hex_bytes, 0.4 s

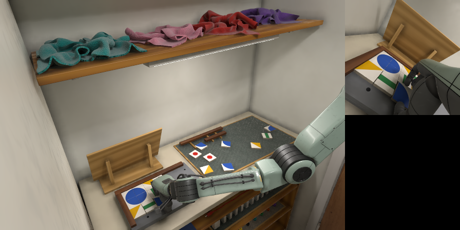R -93 743 628, -11 98 16, -50 -19 84, 27, tips 22 24 129, 22 88 130, 8 54 76, -14 51 68. Camera 769, -3 48 88, 100 6 0

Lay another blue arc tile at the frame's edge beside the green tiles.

81080E809800800800E5C7F87EA8097FE82080C80080080080080C801
